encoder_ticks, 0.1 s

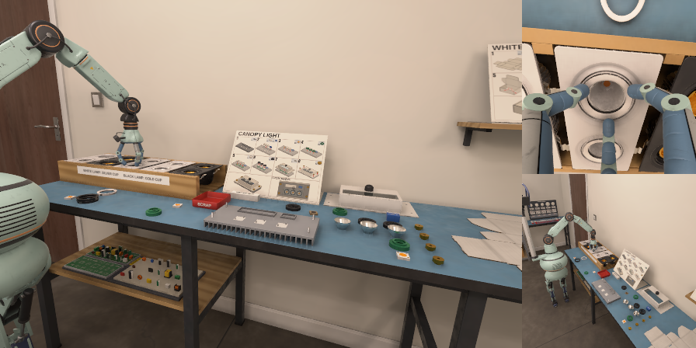R joints 107 44 92 11 47 -88, -186 -529 911, 0 0 -100, 89 -45 0, 57, tips 0 -37 146, 31 18 146, -32 18 146. Torso joints 273. Base. Camera -1104 465 1150, 29 -93 -22, -95 -30 3
3268,2546,3097,2169,2583,1044,57,0,-37,146,31,18,146,-32,18,146,273,0,0,2048

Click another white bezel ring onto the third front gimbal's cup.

3269,2546,3097,2169,2584,1044,63,0,-39,146,35,20,146,-34,20,146,273,0,0,2048
